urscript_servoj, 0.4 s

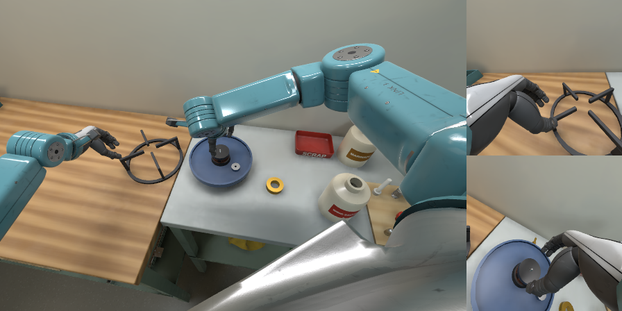R joints 82 32 -101 100 45 -95 129, 503 -202 123, 4 3 -100, 59 -81 0, 70, tips 15 4 124, 24 89 125, 7 89 125. L joints 55 19 -53 67 42 -49 48, 634 87 113, 2 -42 -91, -100 -4 0, 37, tips 15 -21 124, 21 -72 125, 4 -73 125. Torso joints 398. Base. Head -28 52. Camera 107 -35 608, 54 -29 -79, -47 -88 0
servoj([1.4270, 0.5523, -1.7681, 1.7416, 0.7894, -1.6624, 2.2502]) # right
rq_move(69) # right
set_thumb([0.015, 0.004, 0.124]) # right
set_index([0.024, 0.089, 0.125]) # right
set_middle([0.007, 0.089, 0.125]) # right
servoj([0.9627, 0.3366, -0.9290, 1.1639, 0.7293, -0.8613, 0.8332]) # left
rq_move(158) # left
set_thumb([0.015, -0.021, 0.124]) # left
set_index([0.021, -0.072, 0.125]) # left
set_middle([0.004, -0.073, 0.125]) # left
set_torso([0.398])
set_base([0.000, 0.000, 0.0000])
set_head([-0.4872, 0.9081])

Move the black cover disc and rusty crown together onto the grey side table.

servoj([1.3933, 0.5391, -1.7785, 1.7089, 0.7609, -1.6365, 2.2585]) # right
set_middle([0.007, 0.090, 0.125]) # right
rq_move(159) # left
set_thumb([0.015, -0.020, 0.124]) # left
set_base([0.000, 0.000, 0.0002])
